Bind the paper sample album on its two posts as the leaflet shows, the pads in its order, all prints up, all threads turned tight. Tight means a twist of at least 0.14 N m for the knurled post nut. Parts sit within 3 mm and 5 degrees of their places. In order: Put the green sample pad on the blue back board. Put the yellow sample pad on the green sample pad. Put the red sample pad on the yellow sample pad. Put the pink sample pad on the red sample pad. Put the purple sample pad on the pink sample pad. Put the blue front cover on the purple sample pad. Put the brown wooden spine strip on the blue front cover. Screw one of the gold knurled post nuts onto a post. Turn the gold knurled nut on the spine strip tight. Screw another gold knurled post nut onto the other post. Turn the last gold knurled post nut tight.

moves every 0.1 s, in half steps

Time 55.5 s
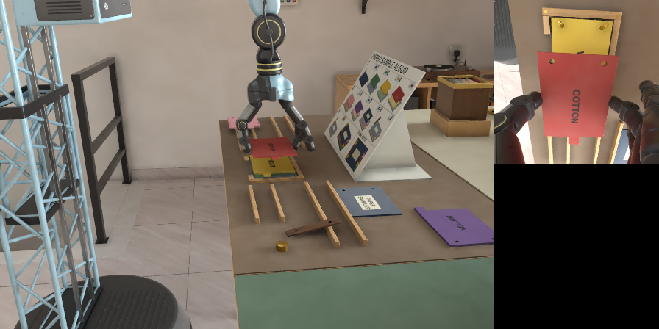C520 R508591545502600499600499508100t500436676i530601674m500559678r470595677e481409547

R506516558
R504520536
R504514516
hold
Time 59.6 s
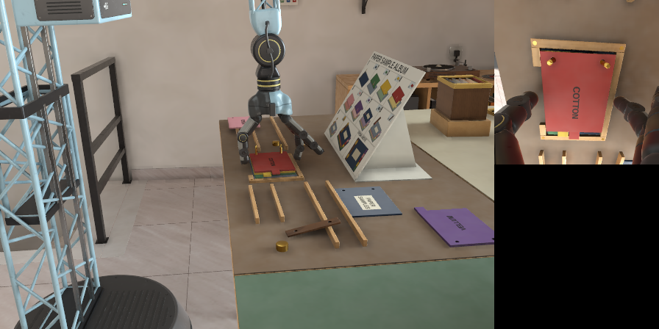C520 R508602556502600499600498509119t500428676i530619662m500569678r470624658e489419559

R493440532i500503497
R489440564i500507494
R485456594499500502500
R479476612i500508493
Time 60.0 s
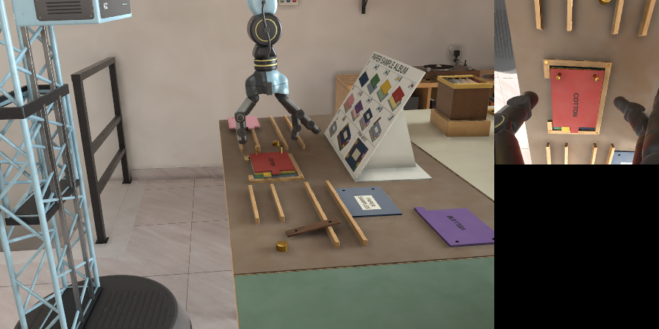C520 R506591568502600499600498509119t500428676i530622660m500569678r470624657e485408570

R477488621i500503497
R477490621
R475494619
R477496619502500501500
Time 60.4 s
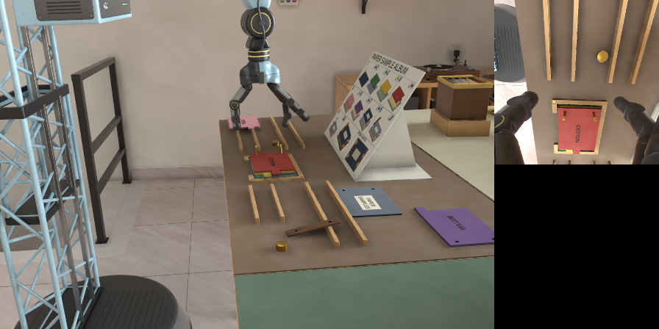C520 R502589592502600499600498508119t500428676i530625657m500569678r470624657e484405593

R477498621
R477498619
R477500621
R477502621
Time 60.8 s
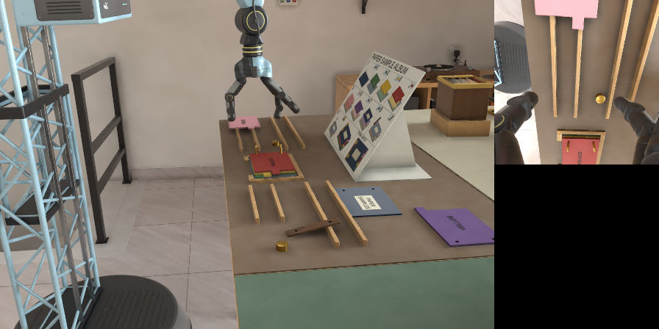C520 R497588617501600500600499508119t500428676i530625657m500569678r470624657e480405613

R477506619
R477508619500500502500
R477508621
R479510618
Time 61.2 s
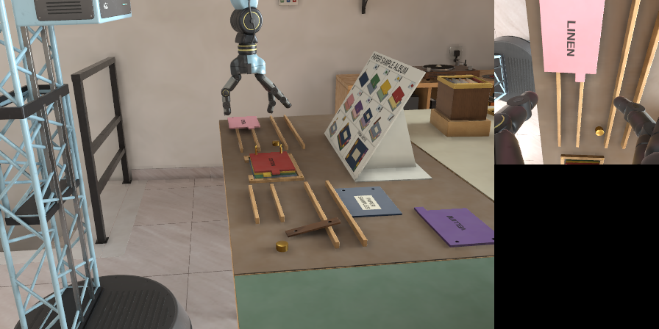C520 R493590642500600500600500508119t500428676i530625657m500569678r470624657e473407633

R479510612
R480512599
R486516571
R493518541
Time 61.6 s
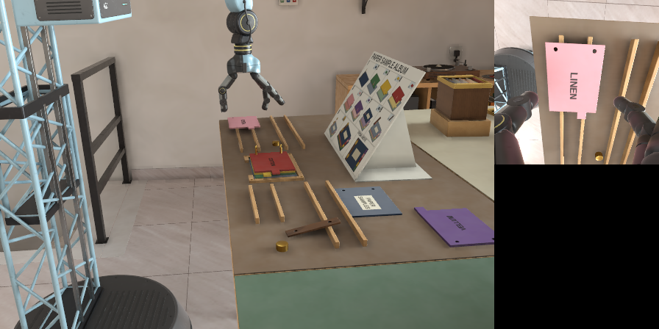C520 R489593662500600499600500508119t500428676i530625657m500569678r470624657e466411648

R497512515
R499504502
hold
hold
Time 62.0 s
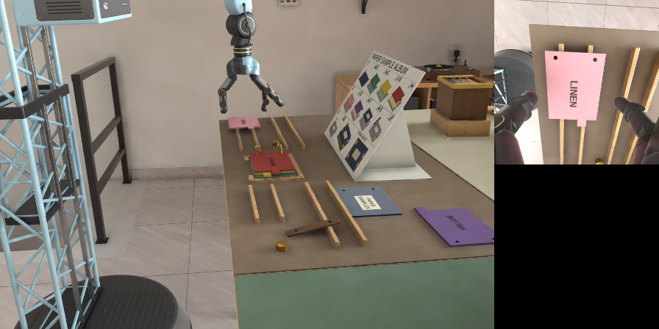C520 R489594664500600500600500508119t500428676i530625657m500569678r470624657e466413650

R498518499
R495536497
R495544497
R498538500
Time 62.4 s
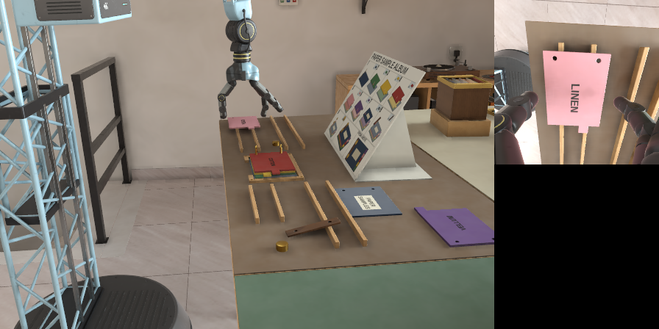C520 R488600664500600500600500508119t500428676i530625657m500569678r470624657e468418651

R498530499
R500524500
R500516500
R500506500
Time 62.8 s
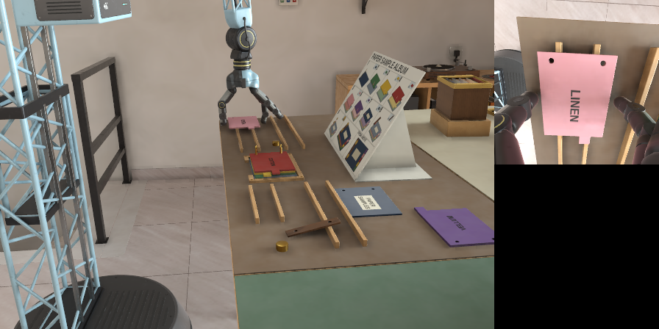C520 R488605664500600500600500508119t500428676i530625657m500569678r470624657e470423652

hold
hold
Rt500502500m500498500
Rt500505500m500494500
Rt500508500m500491500
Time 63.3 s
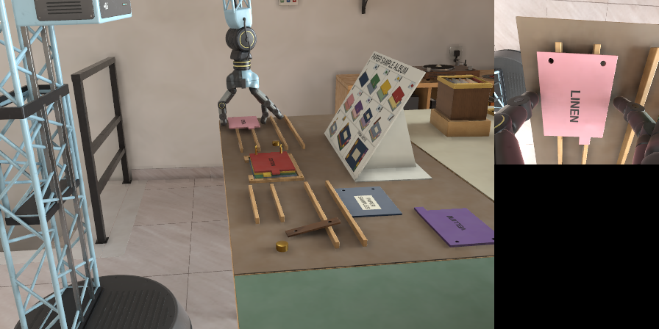C520 R488605664500600500600500508115t500429676i530625657m500567678r470624657e470423652

Rt500511500m500494500
Rm500494500
Rt500498500
Rt500502501i500495504m500485501r500497503
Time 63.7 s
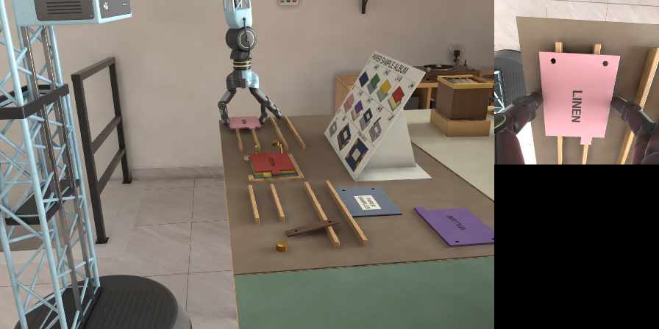C520 R488605664500600500600500508103t500436676i530625657m500562678r470624657e470423652

Rt500508501i500493506m500477500r500493506
Rt500513501i500493506m500477499r500493506
Rt500519500i500492506m500476498r500492506
Ri500492506r500492506
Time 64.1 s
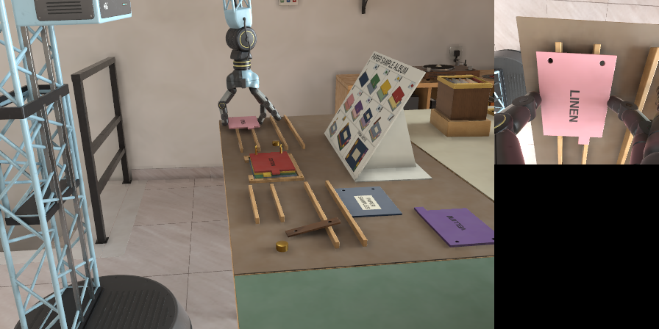C520 R488605664500600500600500508101t500434676i530617663m500557678r470617664e470423652

Ri500492506m500476498r500492506
Rt500517500i500492505r500492505
Ri500492505r500492505
Ri500492505
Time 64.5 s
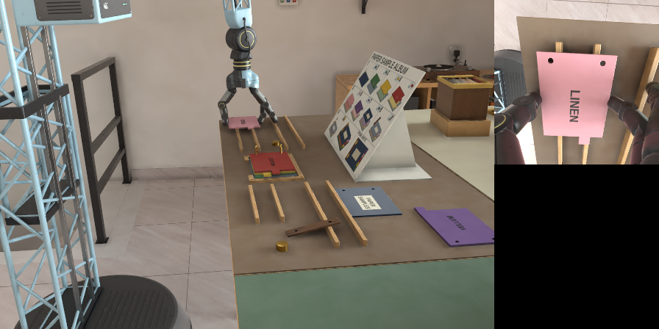C520 R488605664500600500600500508100t500434676i530607670m500558678r470607671e470423652

R500498500i500492505r500494504
R500496500
R500490500
R500486498i500497501r500499500
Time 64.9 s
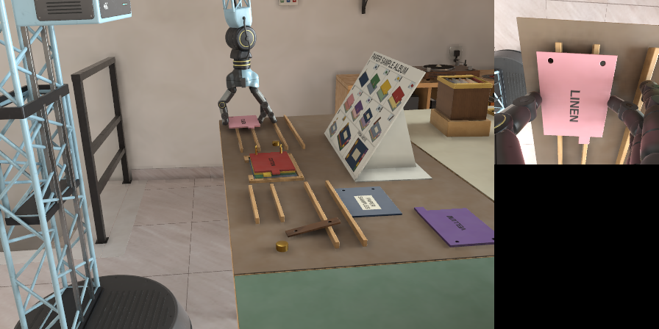C520 R488604664500600500600500508100t500434676i530601674m500558678r470602674e469422652

R500482498
R500478498i500499500
R500474500i500497501r500498501
R500476500i500496502m500475498r500496502
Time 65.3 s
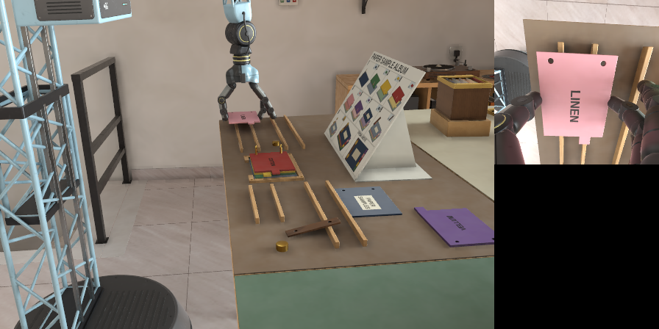C520 R488600664500600500600500508100t500435676i530598675m500558678r470602673e468418651

R500484500
hold
hold
Rt500518500r500498501
R500496500
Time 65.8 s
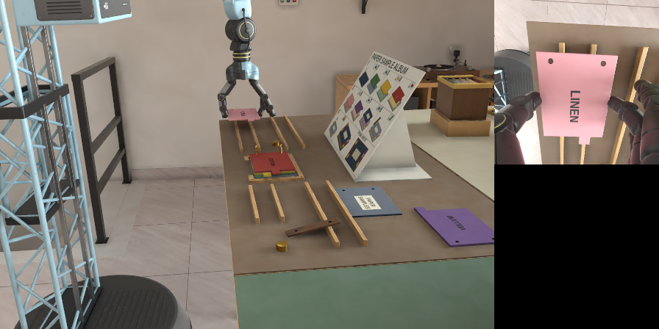C520 R488598664500600500600500508100t500435676i530595677m500558678r470598675e467416651

R501480494
R504466483
R511464450
R517474416
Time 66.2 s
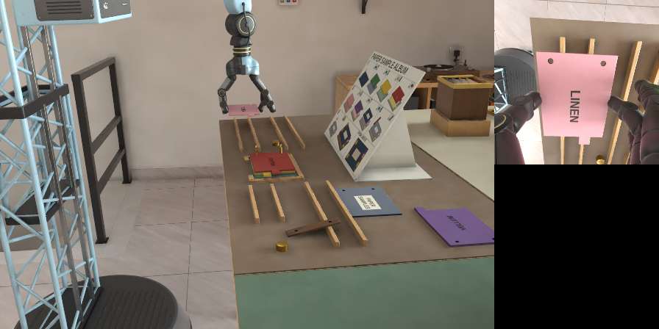C520 R489593660500600500600500508100t500435676i530595677m500558678r470597676e467411647

R521482390
R524486383
R523488379
R523490379
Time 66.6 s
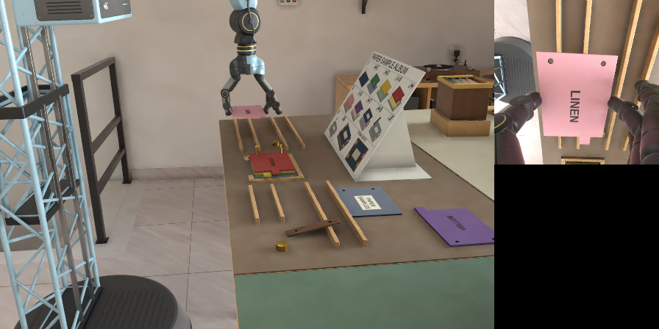C520 R493590637500600500600500508100t500435676i530595677m500558678r470597676e475407628

R525494379
R525496379
R525498379
R523498379498502499500
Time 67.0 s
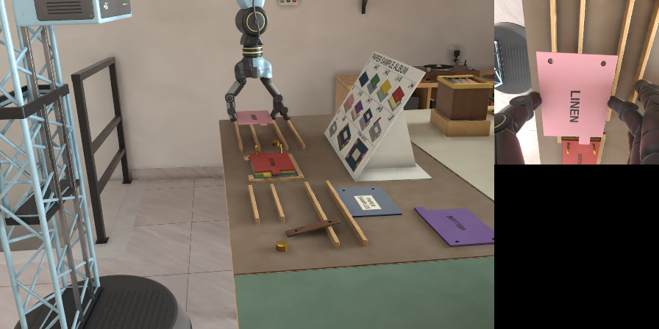C520 R498589612500600500600500508100t500435676i530595677m500558678r470597676e481405607

R523500379
R523502381
R525504379
R525506379
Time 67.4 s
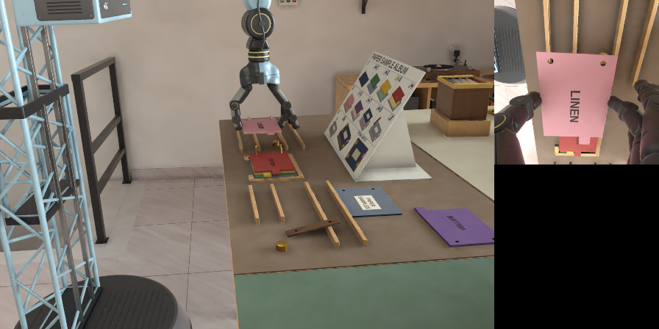C520 R503589587501600499600499508100t500435676i530595677m500558678r470597676e485406587

R523508381500500498500
R522508384
R523510388
R521510398
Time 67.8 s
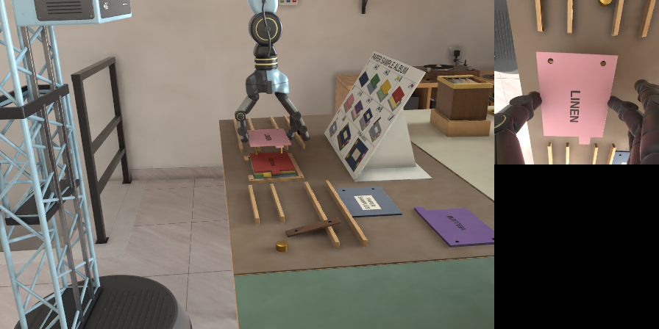C520 R507591563502600499600499508100t500435676i530595677m500558678r470597676e485408565

R513516427
R506516457
R504512483
hold
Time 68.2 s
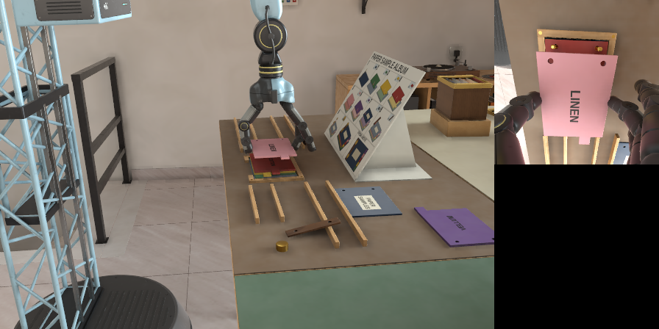C520 R509594552501600499600499508100t500435676i530595677m500558678r470597676e484412555

hold
hold
R497502515
R494506528500498500500
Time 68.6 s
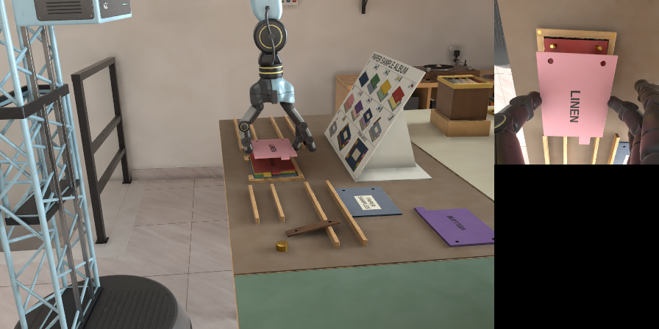C520 R509595552502600499600498508100t500435676i530595677m500558678r470597676e485412557

R494510528
R497512515
R499510504
R500504502
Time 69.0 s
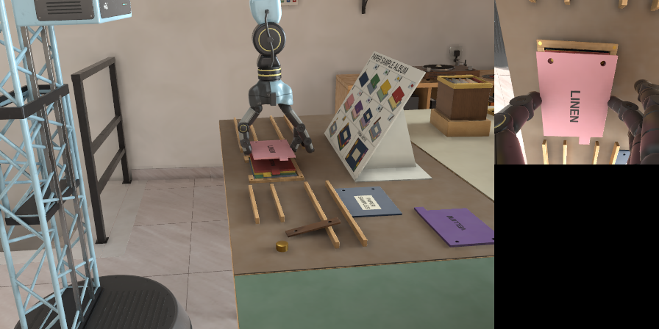C520 R509597556502600499600499509100t500435676i530595677m500558678r470597676e487414560

hold
hold
R500504498
R500510498
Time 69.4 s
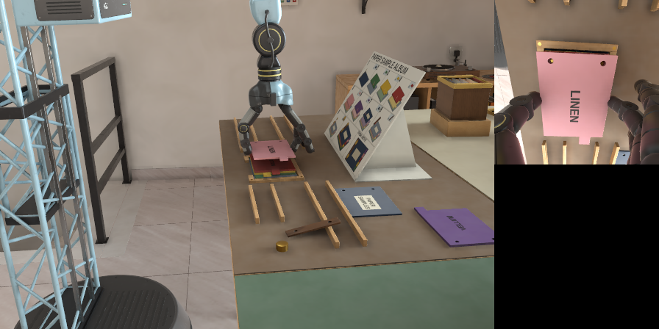C520 R509597557502600499600498509100t500435676i530595677m500558678r470597676e487414560

R500516500
R500522500
R500526500
R498528499
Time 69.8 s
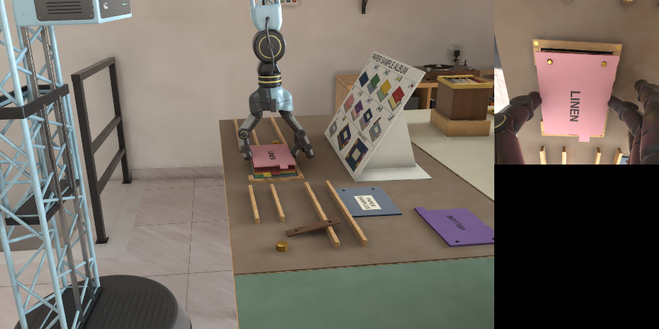C520 R509602556502600499600499509100t500435676i530595677m500558678r470597676e489418560

R500516500
R500506500
hold
hold
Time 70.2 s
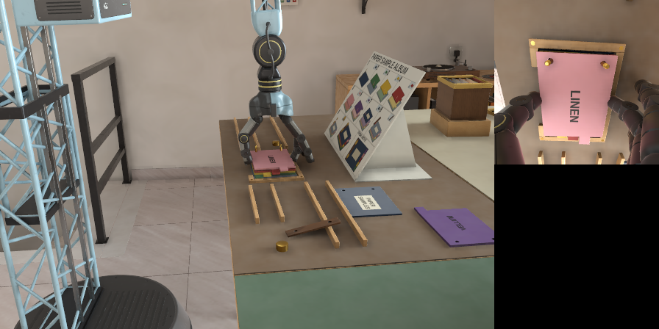C520 R509604556502600499600498509100t500435676i530595677m500558678r470597676e490420560

Rt500509501m500487500
Rt500499500m500499500
Rm500501500
hold
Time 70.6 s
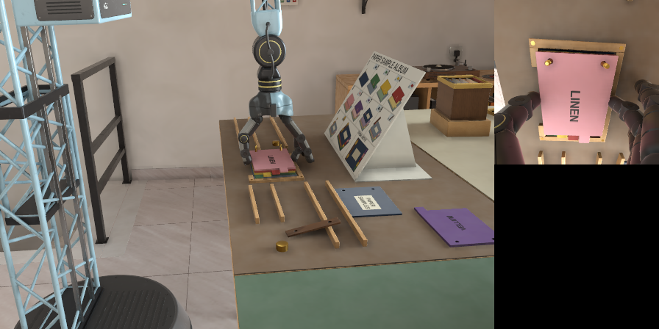C520 R509604556502600499600498509104t500433676i530595677m500560678r470597676e490420560

Rt500499500m500501500
hold
Rt500498501m500502500
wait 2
Rt500497500i500515492m500504500r500514492
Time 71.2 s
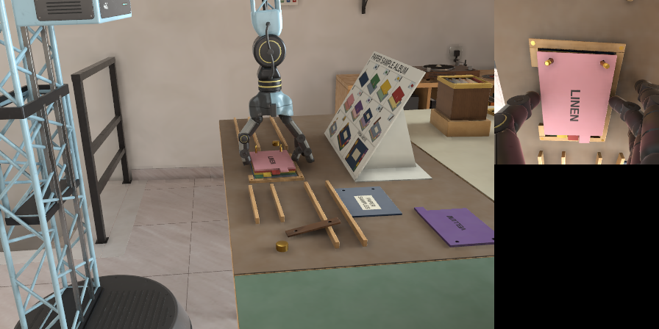C520 R509604556502600499600498509108t500431677i530595677m500562678r470597676e489420560

Rt500495500i500520488m500508500r500517490
Ri500521487m500507500r500516490
Rt500497499i500515489r500514490
R500490500t500497499i500512490m500495499r500513489
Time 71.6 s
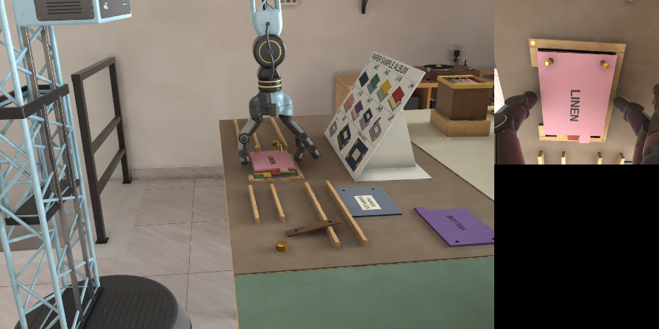C520 R509604556502600499600498509120t500426677i530617663m500569678r470615665e489420560

R500470500t500501499m500491499
R508448492500512500500t500505500m500489500r500505495
R523430476500530500500t500509500m500489500
R543432457500552500500t500511500m500489500
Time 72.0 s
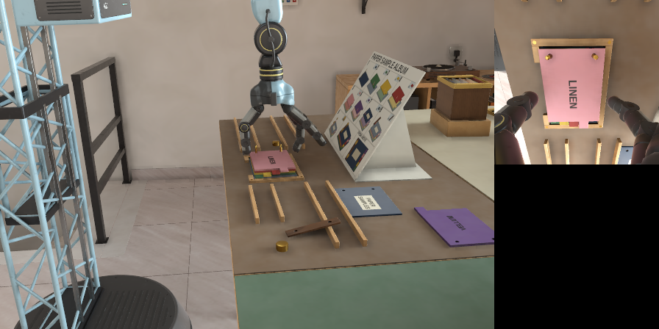C520 R511594554502600499600498499105t500429676i530624657m500558678r470624657e485412559

R564446440502572500500t500511500m500488500e478470466
R574460429502586501500t500509500m500488494e489490470
R577466424500592502500t500509500m500488489e496500484
R577468426500592500500t500509500m500489485e504508499
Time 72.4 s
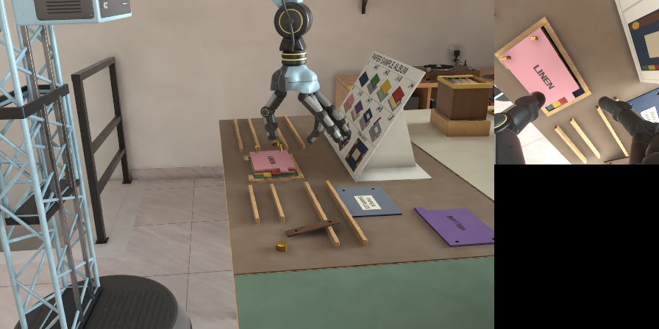C520 R524585540500600499583499445078t500440676i530625657m500542672r470624657e482408554

R577470426500590500500t500510500m500491488e510514508
R577472426500590500500t500510499m500491493e515522513
R577474426500590500500t500510493m500491497e518528514
R577474426498590499500t500511488m500497499e520534516
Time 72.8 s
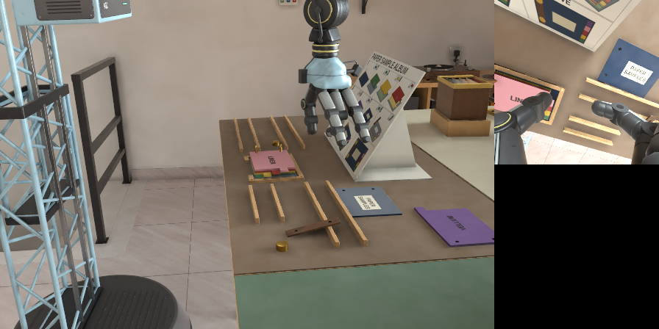C520 R540579525499600500532500405055t500452674i530625657m500530660r470624657e485413556

R577474424498590499500t500511485m500496500e524542515
R577476424498590499500t500510487
R577480426500590498500t500509492
R577482426500590498500t500508497
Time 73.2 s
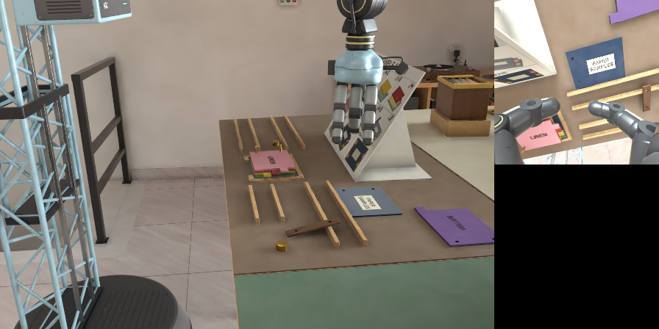C520 R556574510499600500467500405037t500466658i530625656m500526660r470624657e490423558

R577482424500590498500t500506500
R575484427498588499500t500498503i500498502m500493497r500499501
R572488430498584499500t500502501i500500501m500499500r500501500
R569490434498580499500t500502500m500501500
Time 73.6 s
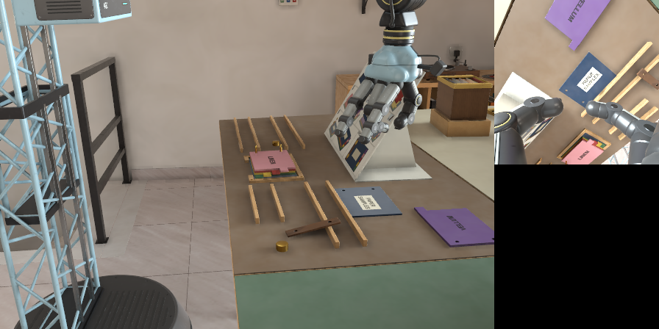C520 R571570495499600500418499443031t500469659i530624657m500523659r470625657e495439555

R565490435499578496500
R558492441499568496500r500499501
R543496455500550498500
R526498471500532498500
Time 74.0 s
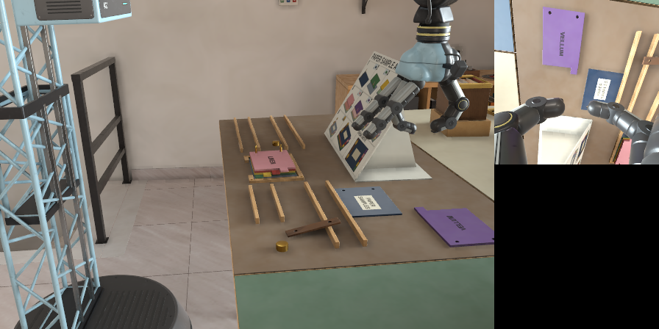C520 R582568483499600500401499488031t500472658i530625657m500526660r470625657e495457546

hold
hold
hold
hold
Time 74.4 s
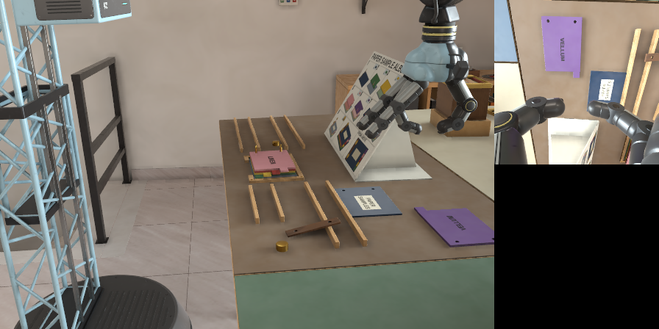C520 R584568482500600500400500494031t500472658i530624657m500526660r470625657e495459544

R500504500
R500510500e500512502
R500524500e500526502
R500540500e500540500
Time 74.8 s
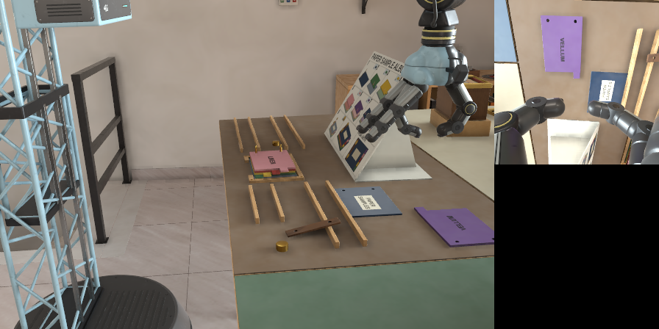C520 R584571482500600500400500494031t500472658i530624657m500526660r470625657e495462544

R500550500e500548498
R498558499e500554498
R500554500e500552500
R500548500e500546500
